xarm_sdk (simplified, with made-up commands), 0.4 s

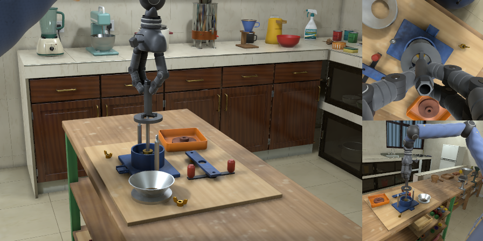R 714 -46 279, -4 2 -100, -42 91 4, 12, tips 0 -20 175, 15 15 178, -15 14 178. Base. Camera 207 -1338 616, 41 86 -30, 90 -43 2
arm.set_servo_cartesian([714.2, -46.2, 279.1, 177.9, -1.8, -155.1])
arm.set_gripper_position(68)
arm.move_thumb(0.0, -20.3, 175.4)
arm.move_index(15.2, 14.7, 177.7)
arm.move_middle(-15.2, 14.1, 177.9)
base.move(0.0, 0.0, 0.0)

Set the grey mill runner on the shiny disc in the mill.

arm.set_servo_cartesian([714.3, -46.2, 262.9, 177.9, -1.6, -155.0])
arm.set_gripper_position(0)
arm.move_thumb(0.0, -4.6, 169.1)
arm.move_index(15.2, 1.7, 172.5)
arm.move_middle(-15.2, 1.1, 172.6)
